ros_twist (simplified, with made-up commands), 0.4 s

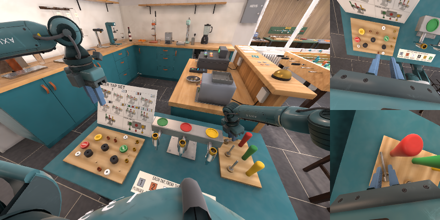R 569 -294 53, -2 -35 -94, -89 -42 18, 18. L 393 323 355, -1 0 -100, -17 -99 1, 28. Base. Head 11 40. Camera 113 16 590, 75 15 -64, 19 -98 0

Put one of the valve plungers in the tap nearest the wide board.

right_twist: {linear: {x: 0.000, y: 0.000, z: -0.043}, angular: {x: 0.00, y: 0.00, z: 0.00}}
right_gripper: {position: 0.018}
left_twist: {linear: {x: 0.000, y: 0.000, z: 0.000}, angular: {x: 0.00, y: 0.00, z: 0.00}}
left_gripper: {position: 0.028}
cmd_vel: {linear: {x: 0.000, y: 0.000}, angular: {z: 0.000}}
head: {pan: 0.00, tilt: 0.00}
